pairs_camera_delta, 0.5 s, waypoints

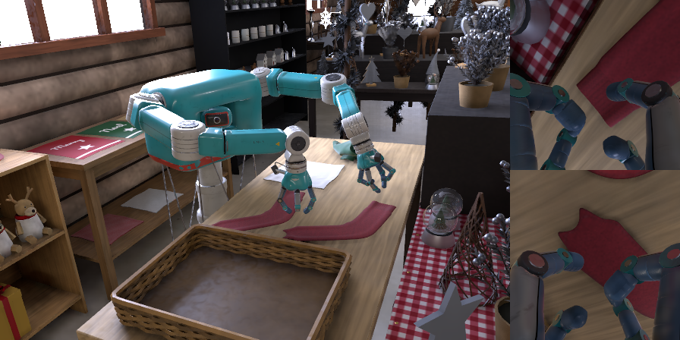R 124 117 1240, 7 93 36, 100 -4 -9, 32, tips 0 -23 121, 19 0 91, 0 23 123, -19 0 91. L 401 55 1356, 40 91 8, -60 33 -73, 32, tips 0 23 121, 19 0 91, 0 -23 123, -19 0 91. Base. Camera 1445, -7 -93 -36

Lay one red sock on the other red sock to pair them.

R: position x=+7 y=+61 z=+26 grip=+1 thumb thumb_x=+0 thumb_y=+0 thumb_z=-1 index index_x=+0 index_y=+0 index_z=+0 middle middle_x=+0 middle_y=-1 middle_z=-1 ring ring_x=+0 ring_y=+0 ring_z=+0 | L: position x=+7 y=+62 z=+22 rotation rx=+0.0 ry=+0.0 rz=+0.0 grip=+1 thumb thumb_x=+0 thumb_y=+0 thumb_z=+0 index index_x=+0 index_y=+0 index_z=+0 middle middle_x=+0 middle_y=+0 middle_z=+0 ring ring_x=+0 ring_y=+0 ring_z=+0 | base forward=+0 left=+0 turn_left=+0.0
